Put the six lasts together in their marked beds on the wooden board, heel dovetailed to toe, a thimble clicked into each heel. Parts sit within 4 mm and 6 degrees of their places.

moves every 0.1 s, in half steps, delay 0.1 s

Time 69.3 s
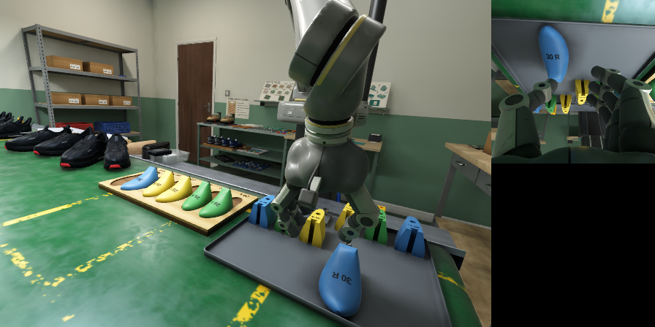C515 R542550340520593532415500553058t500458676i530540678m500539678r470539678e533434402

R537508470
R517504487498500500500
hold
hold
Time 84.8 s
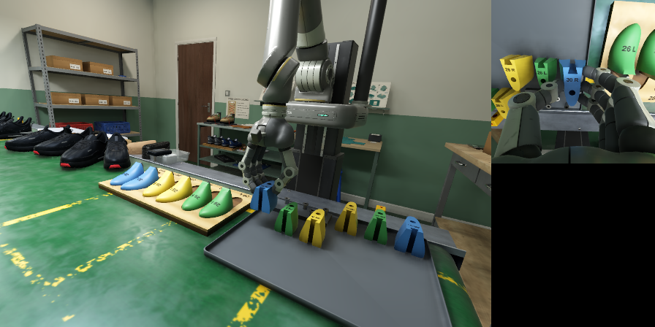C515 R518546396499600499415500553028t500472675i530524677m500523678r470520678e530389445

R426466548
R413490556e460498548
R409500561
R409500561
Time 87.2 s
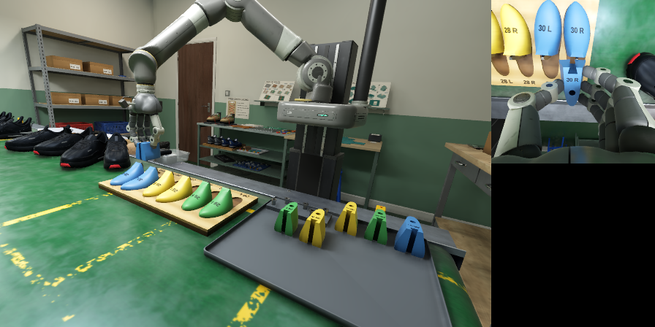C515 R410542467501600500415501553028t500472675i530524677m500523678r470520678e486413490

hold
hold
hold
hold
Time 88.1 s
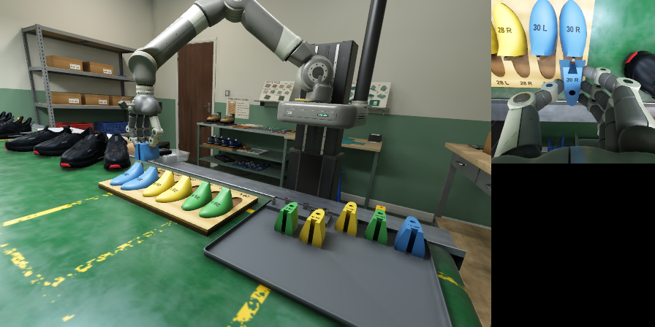C515 R410543468499600502416498554028t500472675i530524677m500523678r470520678e486414488

R502534500500502500500
R502544498
R500550498
R500552500
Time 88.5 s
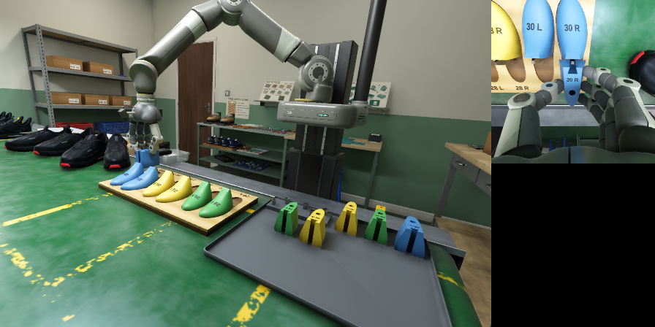C515 R410552467499600502417498556028t500472675i530524677m500523678r470520678e482419487

R500540500
R500526500
R500512500
hold
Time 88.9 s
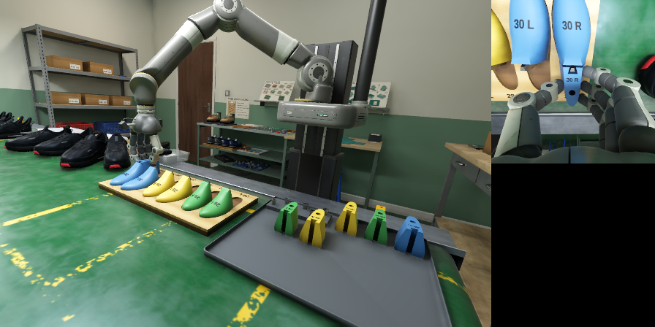C515 R410560468499600502417498556028t500472675i530524677m500523678r470520678e480423487

hold
Rt500521492i500490497m500487496r500489496
Rt500507498i500497499m500495499r500496499
Rt500499500i500501500m500501500r500501500
Rt500498500i500502500m500502500r500502500
Rt500497500i500503500m500504500r500503500
Rt500496500i500504500m500504500r500504500
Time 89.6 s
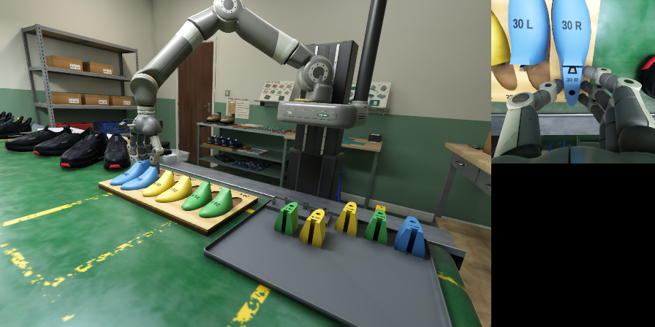C515 R410560468499600502417498556033t500470675i530526678m500525679r470522678e480423487

Rt500492500i500508500m500509500r500511500
Ri500506500
Rt500497500m500505499
Ri500502500
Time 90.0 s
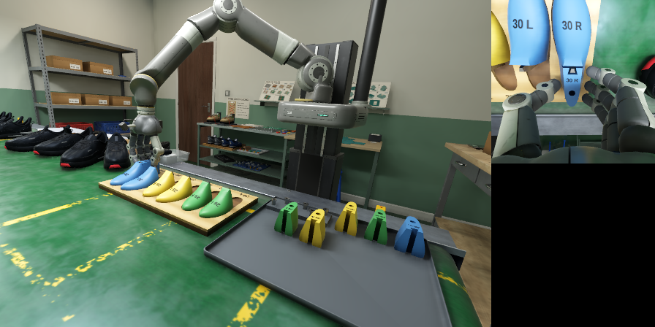C515 R410560468499600502417498556047t500463676i530532678m500533678r470532678e480423487

hold
hold
R502496500
R502482500
R506464496
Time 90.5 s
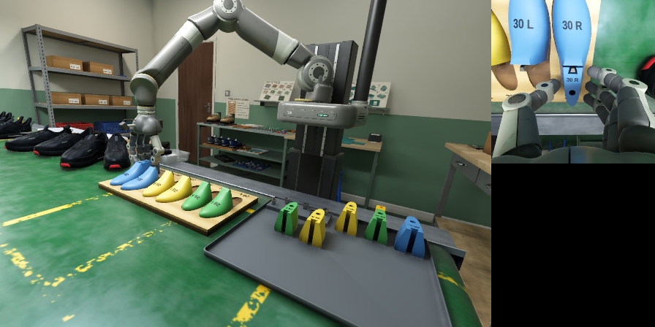C515 R410558468499600502417498556047t500464676i530533678m500533678r470533678e481422487

R531456480e526458499
R560458461e536446490
R580474450
R589492441500498498500
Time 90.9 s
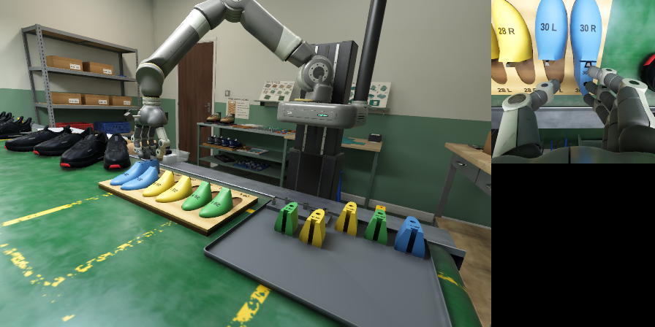C515 R422550460498600501417498556047t500464676i530533678m500534678r470533678e488411484

R591502439
R591502439
R593500441
R593500441e532472466
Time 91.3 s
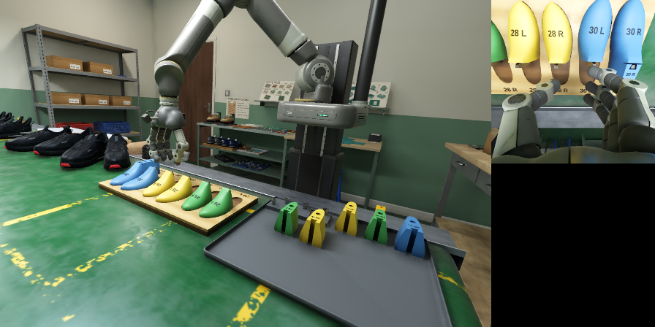C515 R442550447499600501416498555047t500464676i530533678m500534678r470533678e495403475

R593502439e530476466
R593502439500498498500
R593500439
R591500441
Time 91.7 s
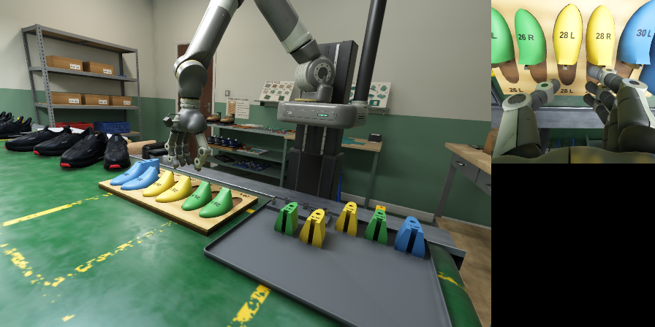C515 R463551434499600502416498554047t500464676i530533678m500534678r470533678e503398466

R591502441
R591502439
R593502439
R593500439498498498500
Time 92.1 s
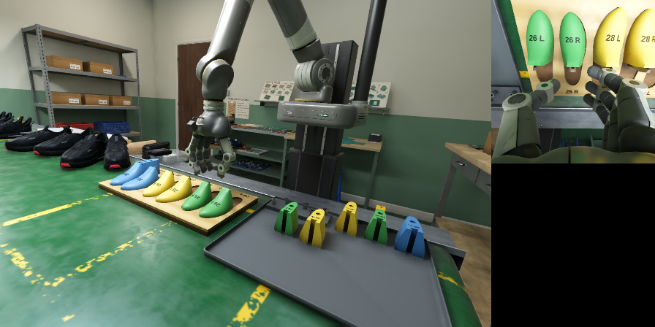C515 R483551420499600502416499554047t500464676i530533678m500534678r470533678e512394455

R593500441e536492462
R593502441e538496460
R591502439e544498456
R591502439e546498456
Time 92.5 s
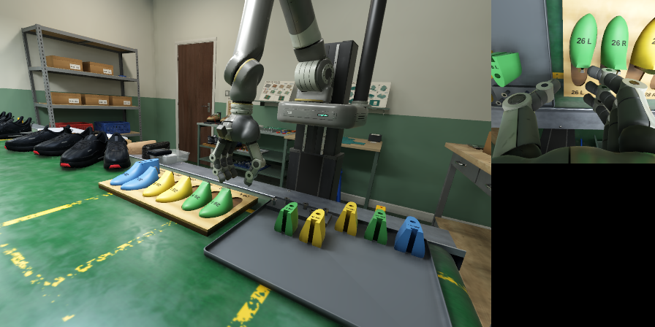C515 R503551407500600501416499554047t500464676i530533678m500534678r470533678e522393446

R591500439e546500458
R591500441e546502460
R591502441498498500500
R585502446
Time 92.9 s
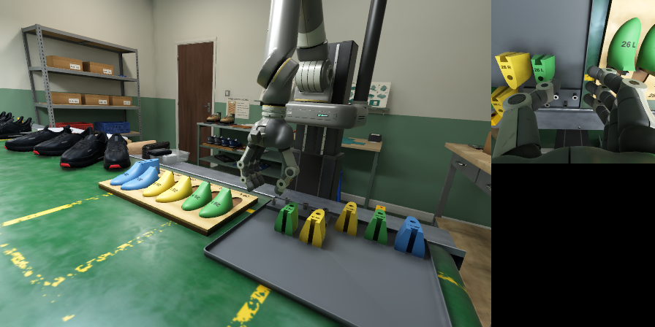C515 R524552394499600500415499553047t500464676i530533678m500534678r470533678e533393436

R566500459
R545500472
R521500487
R506500496500500498500
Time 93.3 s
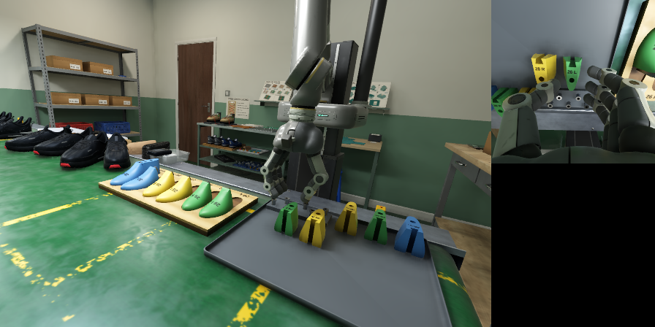C515 R534552387499600500415499553047t500464676i530533678m500534678r470533678e539394431

hold
hold
hold
R500510502t500504500i500497500m500497500r500495499
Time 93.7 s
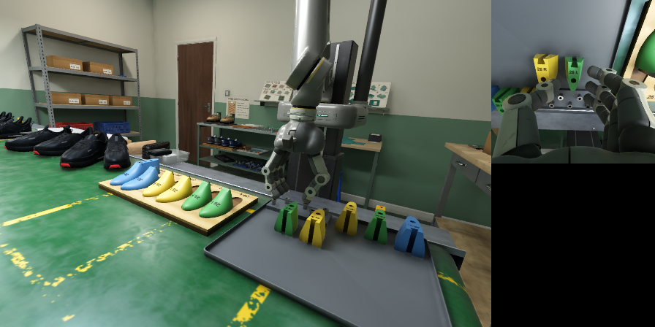C515 R534552387500600500415500553047t500464676i530533678m500534678r470533678e539394431

R498522500i500496500m500496500r500495499
R498534498t500504500r500495500
R498540498t500504500i500496500m500496500r500496500
R500536502t500504500i500496500m500496500r500496500
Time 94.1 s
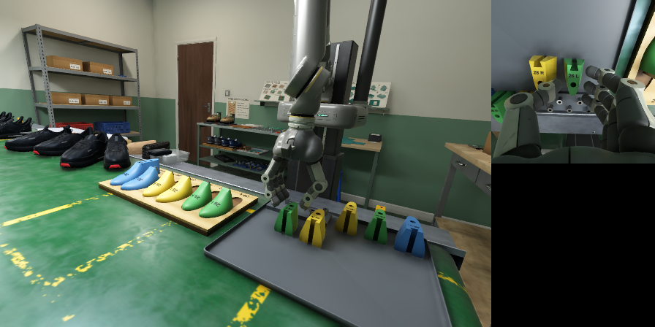C515 R534559387500600501415500553039t500468676i530530678m500530678r470528678e538399426

R500526500t500504500i500496500m500496500r500496500
R498512500t500504500i500496500m500496500r500496500
R500504500t500504500i500496500m500496500r500496500
Rt500504500i500496500m500496500r500496500
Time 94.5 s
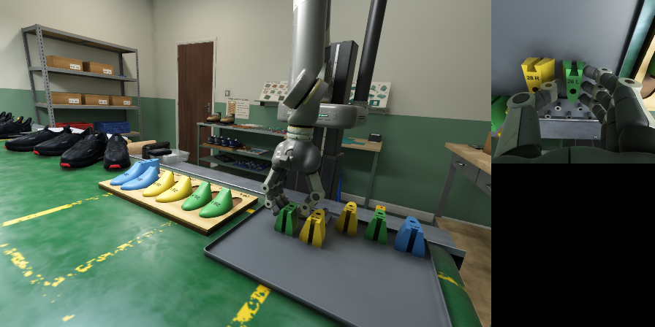C515 R534562387500600500415500553030t500472675i530525678m500525678r470524678e537401424

Rt500504500i500501500m500496500r500496500
R500500500t500504500m500500501r500496500
Rt500499500m500501500r500496500
Rr500496500
Rt500505499i500498500m500496499r500498500
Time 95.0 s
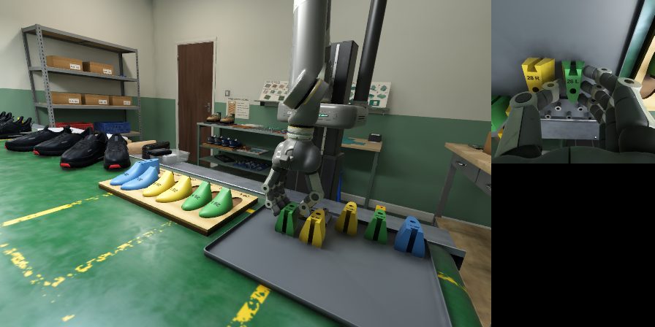C515 R534562387500600500415500553028t500473676i530526678m500525678r470519678e538401424

Rt500517494i500492498m500491497r500494497
Rt500526490i500487497m500486496r500489496
Ri500488496r500489495
R500498500i500488496m500486495r500488495
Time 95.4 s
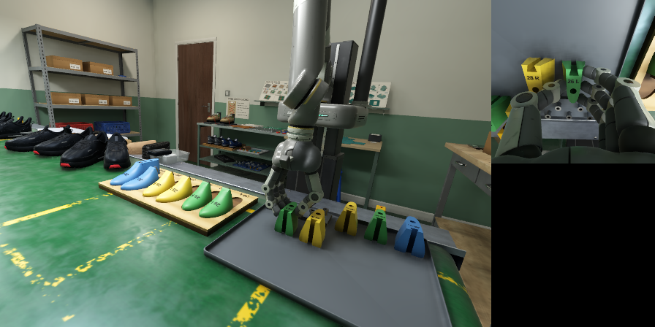C515 R534562387500600500415500553023t500477675i530524678m500523678r470519678e538401423

R500482500t500523490m500485495r500487495
R500460500t500524490i500487496
R500430502t500524489
R494408504t500526488i500486495m500484495r500486495e502444572
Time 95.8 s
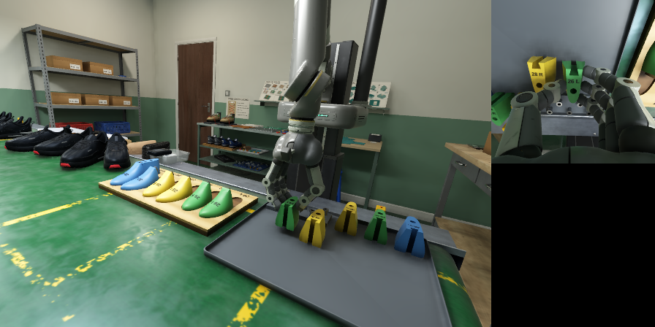C515 R534554387500600500415500553023t500477675i530524678m500523678r470518677e539395430

R473416519
R446438539
R429468554
R417490562
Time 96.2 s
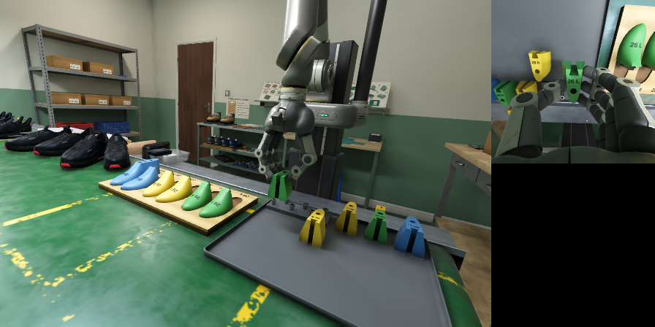C515 R524540394500600500415500553023t500477675i530524677m500523678r470518677e536387445

R413500564
R413502564500500500500
R417504560
R425504556
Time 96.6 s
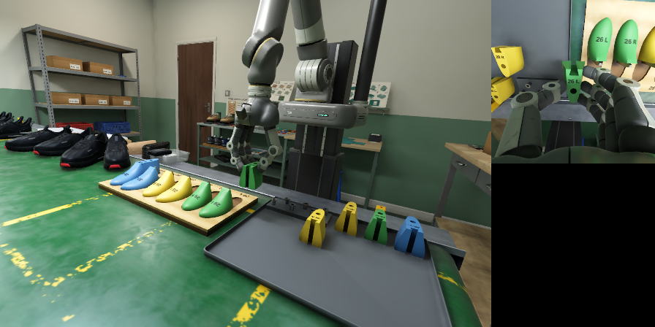C515 R505540408500600500415501553023t500477675i530524677m500523678r470518677e528386453

R442504545e469506528
R459504530
R481502515
hold
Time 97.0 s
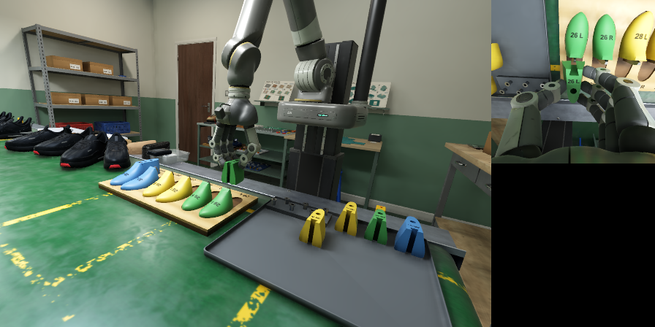C515 R496541416500600500415501553023t500477675i530524677m500523678r470518677e523387458

R500500500
hold
hold
hold
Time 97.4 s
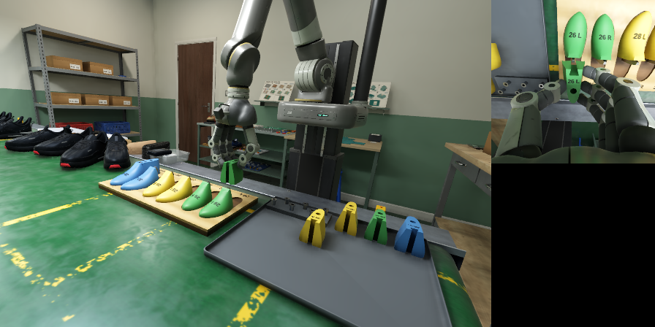C515 R496541416500600500415500553023t500477675i530524677m500523678r470518677e523387457

hold
R502506500500502500500
R502512500502506502500
R502520500
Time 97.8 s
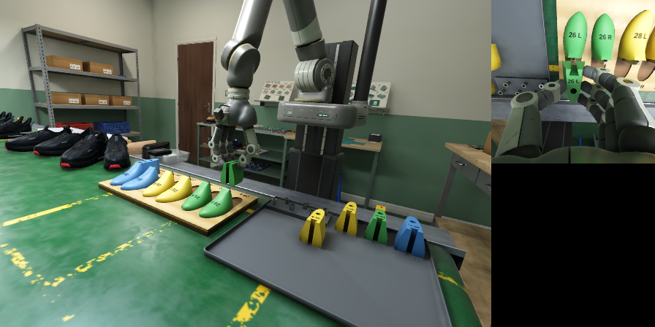C515 R496543416500600501416499555023t500477675i530524677m500523678r470518677e523388456

R502524498
R500534500
R500544502
R500550500
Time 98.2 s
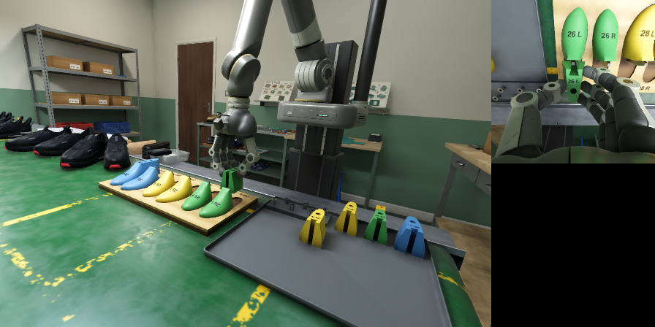C515 R496551416499600501417499555023t500477675i530524677m500523678r470518677e519392450

R500548500
R500538502
R500526502
R502512500
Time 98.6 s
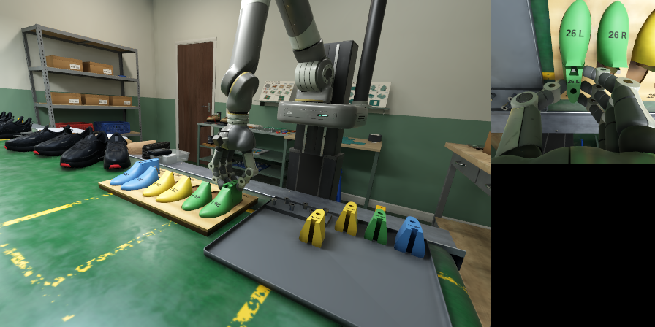C515 R496560416499600501416499555023t500477675i530524677m500523678r470518677e515398444

R500502500
hold
hold
R500502500t500513496i500493498m500491498r500493498
Rt500500501i500499500m500499500r500499500
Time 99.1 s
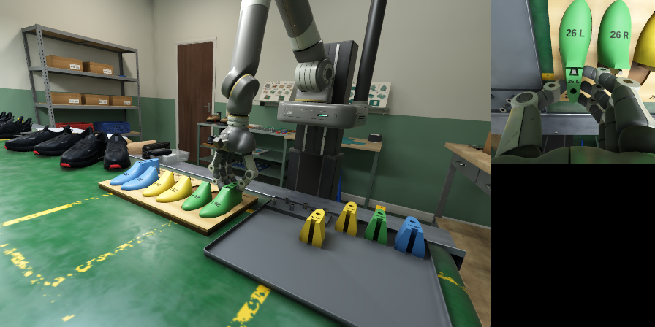C515 R496560416499600501416499555023t500477675i530524677m500523678r470518677e515398444

Rt500498500i500502500m500501500r500502500
Rt500498500i500503500m500503500r500503500
Rt500497499i500504500m500504500r500504500
Rt500492500i500508500m500508500r500512500
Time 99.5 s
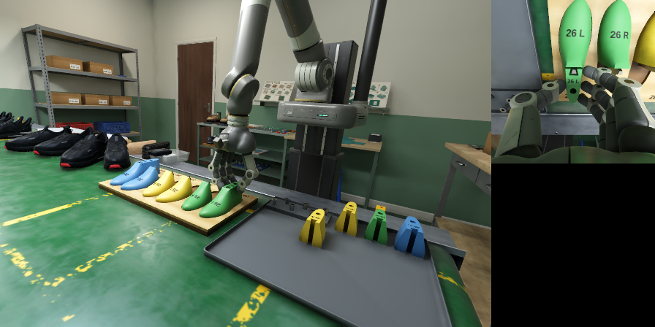C515 R496560416499600501416499555029t500474676i530526678m500526678r470521678e515398444

Rt500488500i500508500m500509500r500513500
Rt500490500
Rt500494500
Rt500498500
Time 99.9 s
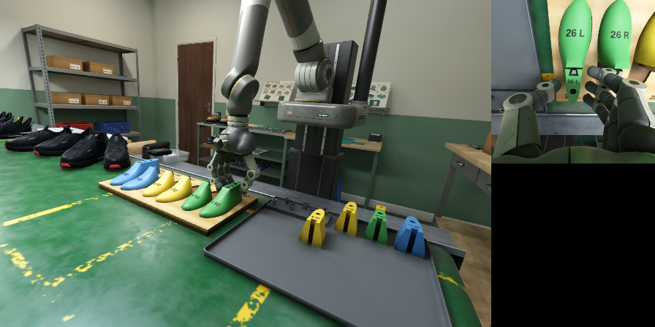C515 R496560416499600501416499555047t500464676i530534678m500534678r470534678e515398444

hold
hold
R500490500
R500476500
R514462491
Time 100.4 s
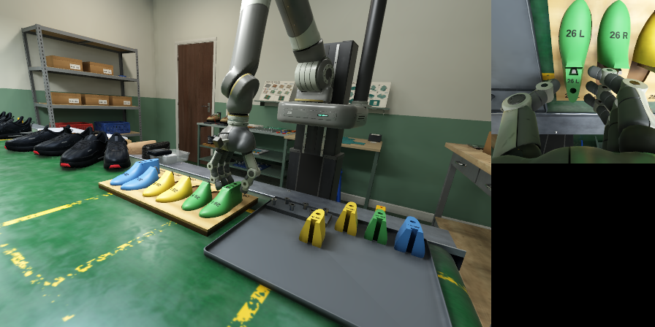C515 R496558416499600501417499555048t500463676i530534678m500535678r470534678e516396445

R533454476
R554462461
R570484448
R579500442500498498500e536502464
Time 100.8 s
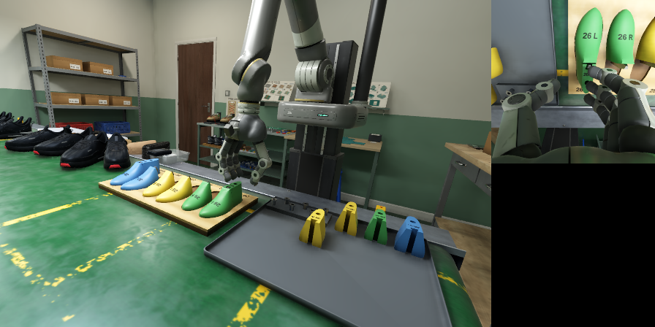C515 R507550408499600501417499555048t500463676i530534678m500535678r470534678e526391444

R579504440e534504464
R579504442e538506462
R581502442e540506462
R581502444500498500500
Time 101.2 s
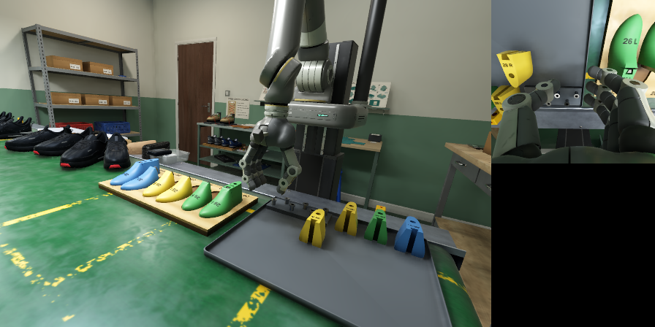C515 R525551395500600501416499554048t500463676i530534678m500535678r470534678e535393436

R579504442
R577504444498498498500
R575502446498498498500
R562502455
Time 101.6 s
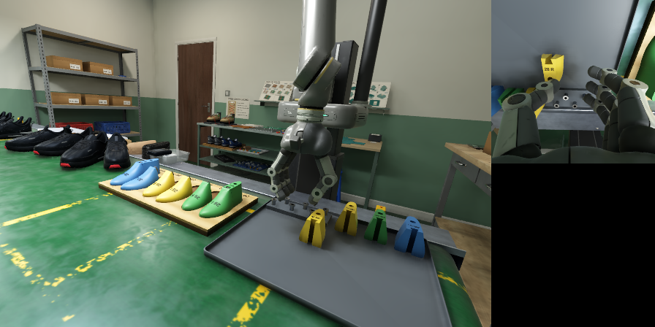C515 R542552382500600501415500553048t500463676i530534678m500535678r470534678e545395428

R544500466
R525500483
R510500496
hold
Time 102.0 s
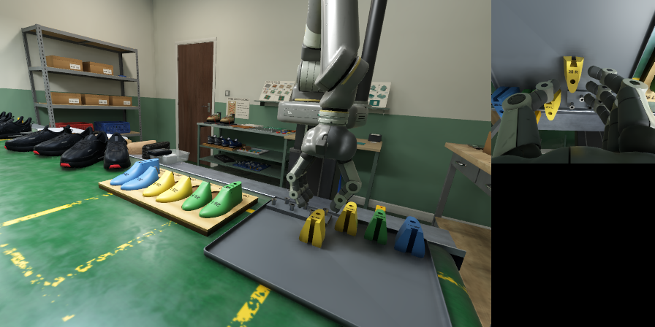C515 R549552378500600500415500553048t500463676i530534678m500535678r470534678e549396425

R500500500
hold
hold
R498510500t500504500i500497500m500496500r500496500
R498522500i500496500m500495500r500495500
